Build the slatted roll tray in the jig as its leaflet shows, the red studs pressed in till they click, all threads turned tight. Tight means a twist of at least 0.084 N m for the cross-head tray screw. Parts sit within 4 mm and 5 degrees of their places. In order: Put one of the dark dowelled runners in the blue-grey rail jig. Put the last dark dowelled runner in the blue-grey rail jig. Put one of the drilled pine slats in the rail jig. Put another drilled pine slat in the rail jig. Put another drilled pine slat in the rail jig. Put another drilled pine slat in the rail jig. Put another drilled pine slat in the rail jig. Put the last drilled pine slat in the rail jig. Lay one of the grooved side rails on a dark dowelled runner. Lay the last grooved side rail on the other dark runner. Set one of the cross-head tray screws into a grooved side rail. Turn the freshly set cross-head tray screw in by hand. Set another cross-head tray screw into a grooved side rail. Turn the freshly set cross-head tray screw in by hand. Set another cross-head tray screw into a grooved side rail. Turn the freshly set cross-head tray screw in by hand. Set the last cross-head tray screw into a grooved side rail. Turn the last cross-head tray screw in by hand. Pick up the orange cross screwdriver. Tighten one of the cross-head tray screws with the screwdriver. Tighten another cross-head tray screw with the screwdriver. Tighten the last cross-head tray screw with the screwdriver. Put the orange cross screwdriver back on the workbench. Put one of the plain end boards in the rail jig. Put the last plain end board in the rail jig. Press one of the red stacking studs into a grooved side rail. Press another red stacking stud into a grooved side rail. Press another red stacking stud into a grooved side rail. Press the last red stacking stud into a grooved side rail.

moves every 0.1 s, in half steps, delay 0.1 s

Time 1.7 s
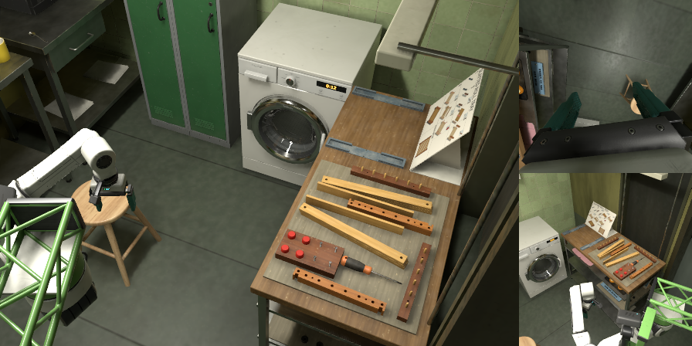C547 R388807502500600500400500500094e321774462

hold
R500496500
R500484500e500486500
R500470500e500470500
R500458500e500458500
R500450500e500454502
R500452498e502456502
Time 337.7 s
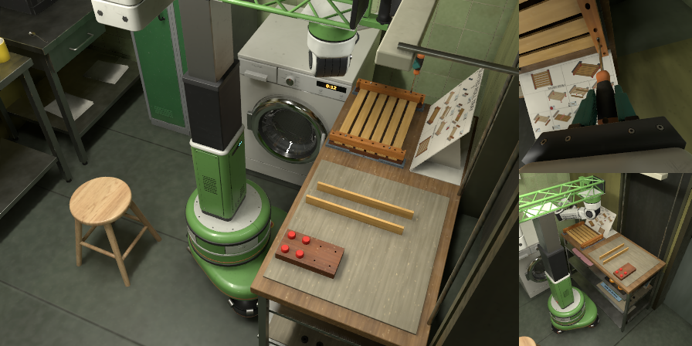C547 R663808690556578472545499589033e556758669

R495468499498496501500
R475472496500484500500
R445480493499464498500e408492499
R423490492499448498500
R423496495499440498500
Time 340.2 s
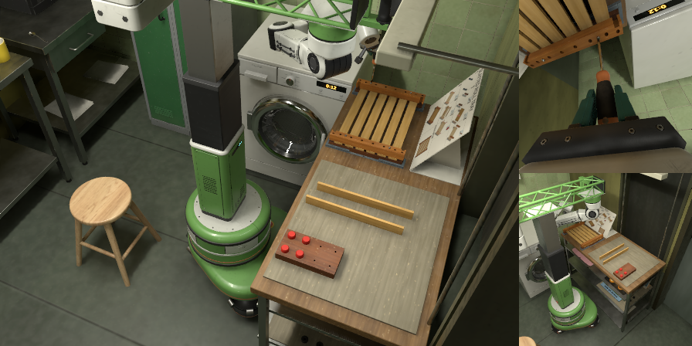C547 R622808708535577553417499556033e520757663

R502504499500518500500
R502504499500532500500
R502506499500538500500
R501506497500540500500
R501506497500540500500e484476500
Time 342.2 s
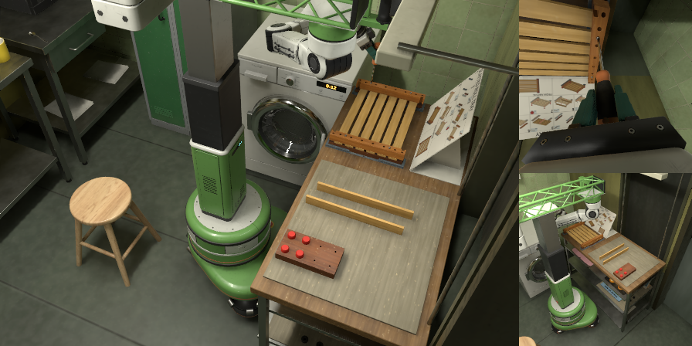C547 R622808708564577497506499600033e518758662

R501504497500536500500e531498514
R502504496500536500500
R501504497501536502500
R501504497501536502500
R501504497500536500500
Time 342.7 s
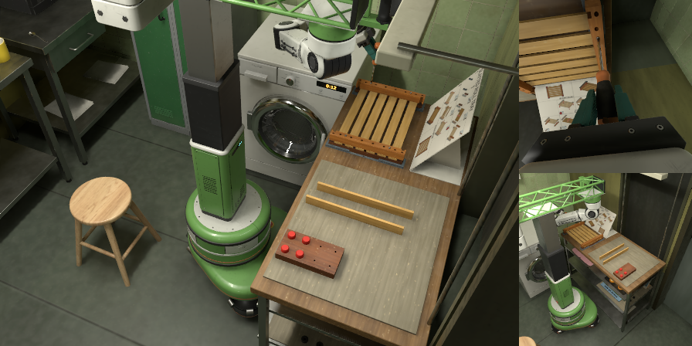C547 R622808707559577478536499593033e525757665

R501504497500536500500
R501504497500536500500
R501504497500536500500
R501504497501538502500
R500504496501538502500
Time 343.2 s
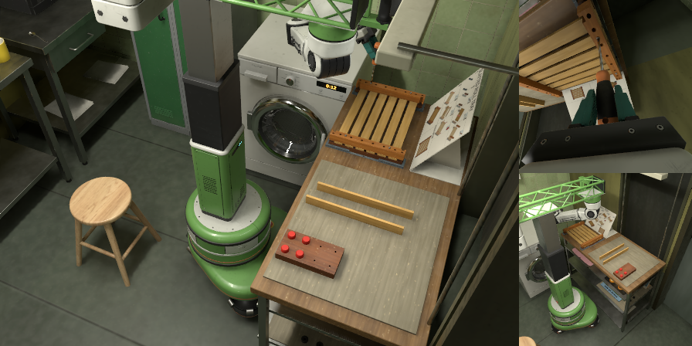C547 R622808707550577461563499578033e537756669

R500504496500538500500
R498504497500534500500
R501504497500524500500
hold
hold
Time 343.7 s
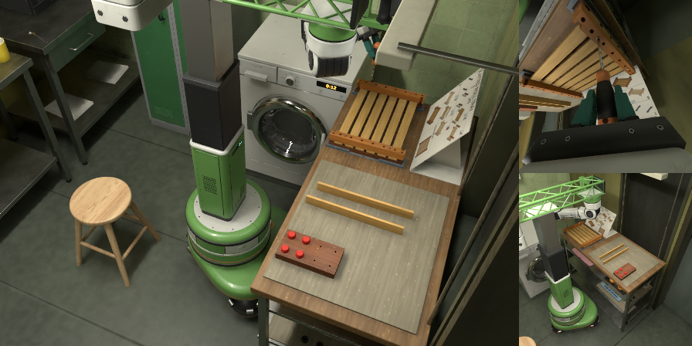C547 R622808707538577449580499560033e550753671

hold
R501504497500518500500
R500504496500534500500
R500504496501540502500
R500504496500538500500
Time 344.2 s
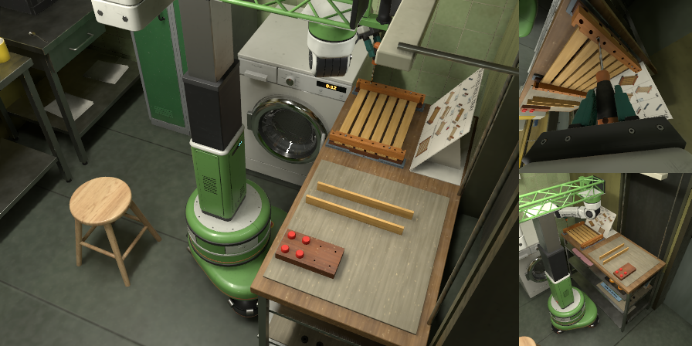C547 R622808707531577445588499548033e557751672

R501504497500526500500
hold
hold
hold
R501504497500488500500
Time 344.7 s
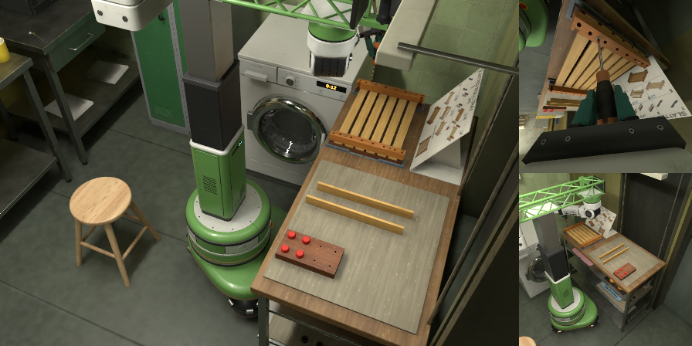C547 R622808707523577441593500536033e568749671

R501502497502476499500e431508509
R499494498502480499500
R501484497500490500500
R500472496
R493468488
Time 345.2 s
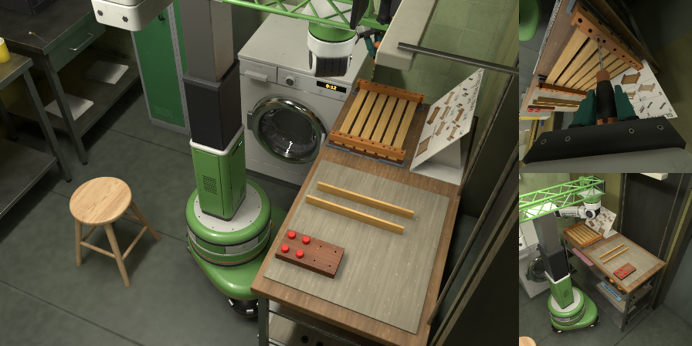C547 R622806707530578445588499547033e558750672

R481476460500504500500
R468486431500506500500e406506495
R461494407497510499500e395512483
R456496391497514499500e403520478
R459500380497516499500e412522473
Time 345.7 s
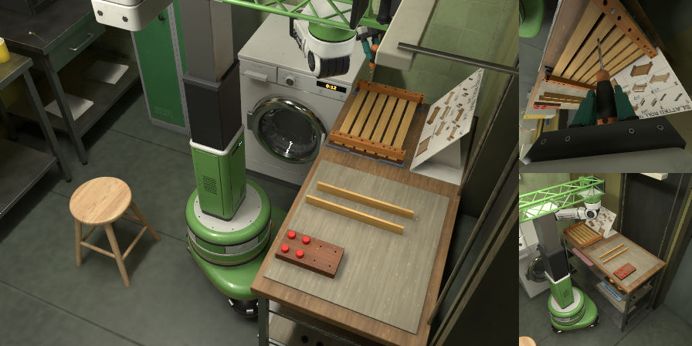C547 R615802691527578443591499542033e539750671

R464500377497518499500e425520472
R470500376497520499500e441520475
R475500375498520501500e453518476
R470500376498520501500e458518476
R460502377498520501500e454516474
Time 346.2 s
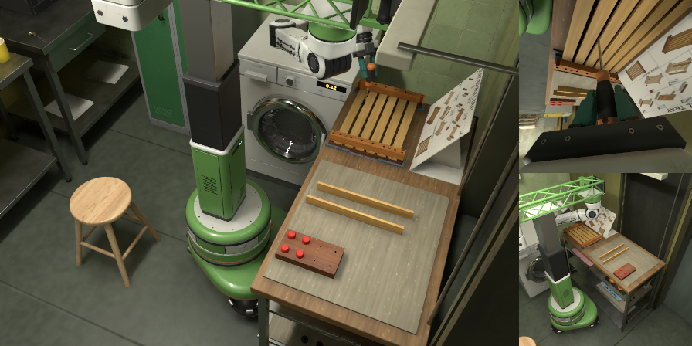C547 R607802659518578440596499527033e521755664

R446502386500518500500e447516469
R434500393499518498500e441514463
R427500401497516499500e438510458
R429504412498512501500e438508455
R445508435e451508461
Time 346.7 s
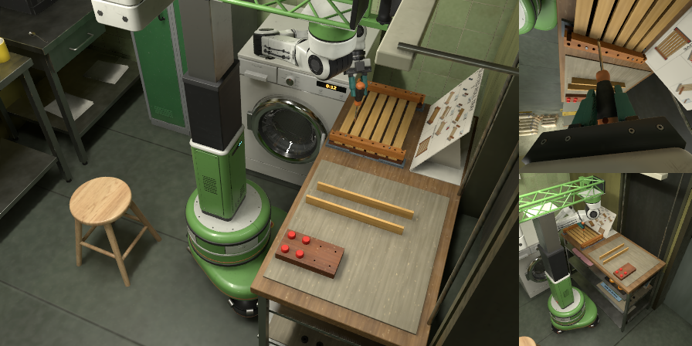C547 R591803630509578438599499513033e506758655

R465514460e470508473
R483512482498502501500
hold
R499500498
hold
hold
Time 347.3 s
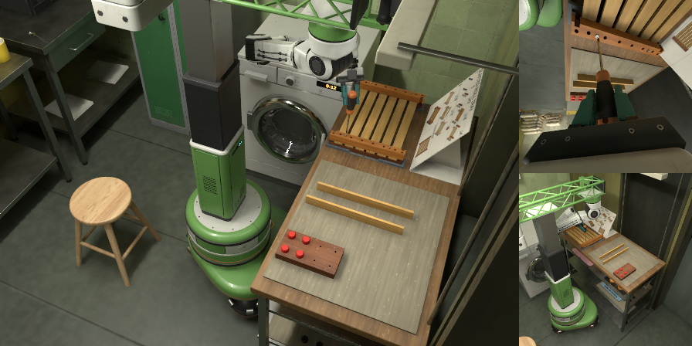C547 R585805623507577437599499510033e498760649

R500506500498500501500
R499512498
R499512498
R500510500
R500510500
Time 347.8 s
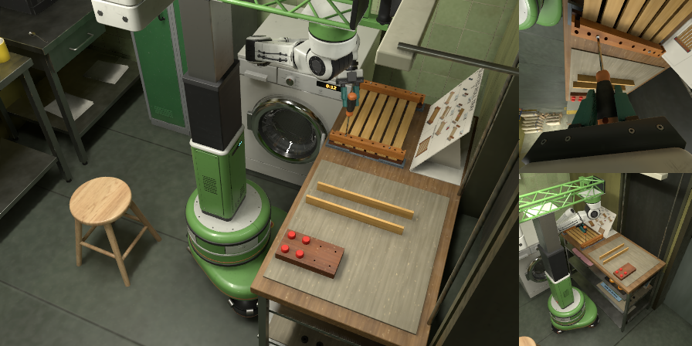C547 R585807623507577437599500510033e499761649

R500508500500502500500
R500506500500516500500
R500506500500532500500
R499506498500540500500
R499506498502540499500
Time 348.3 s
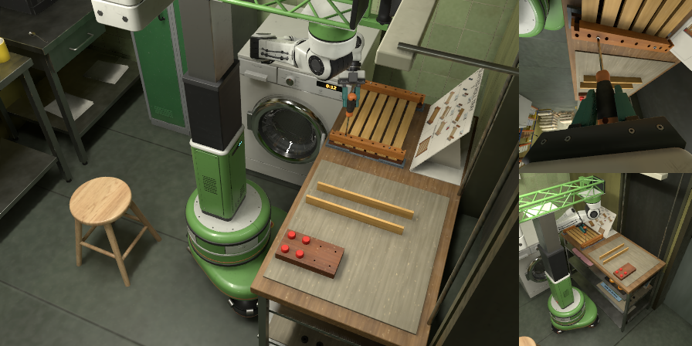C547 R584808623497576436600500495033e503761652

R499506498502540499500
R499506498502540499500e552470541
R499506498502540499500e554454545
R497504499502540499500
R498504501500542500500
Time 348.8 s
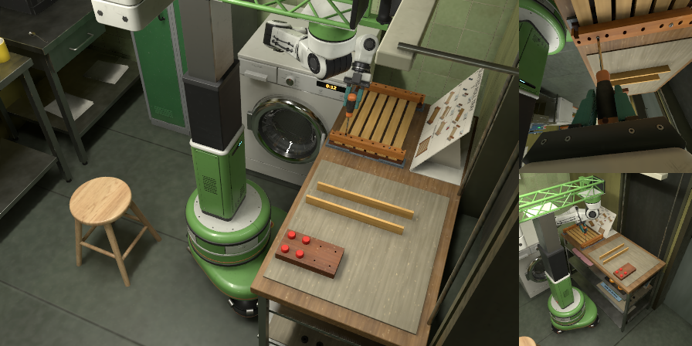C547 R584808623474577441592500460033e516755662

R498504501500542500500e558472531
R497504499502542499500e562454533
R497504499502542499500
R498504501502542499500
R498504501500540500500
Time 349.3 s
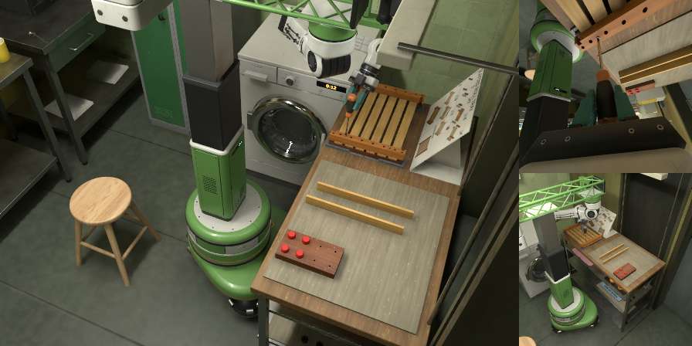C547 R584808623455577454572500430033e530747670

R498504501500526500500
R500504500502512499500
hold
hold
R498504501502516499500e525474511
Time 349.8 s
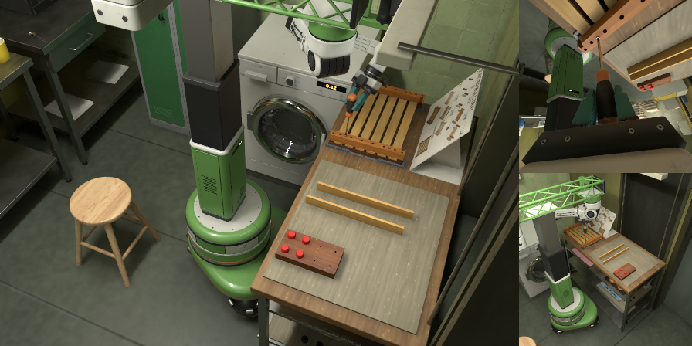C547 R584808623449577461561500421033e537746672

R498504501502530499500e550456517
R498504501502538499500
R498504501502538499500
R498504501502538499500
R498504501500538500500e547486505
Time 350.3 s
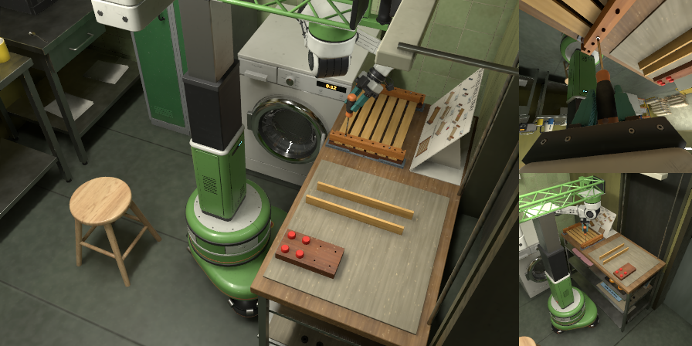C547 R584808623441577475539500408033e547740674

R498504501500538500500
R498504501501538497500e552474502
R499504503502540499500e558464503
R499504503500540500500
R499504503500540500500
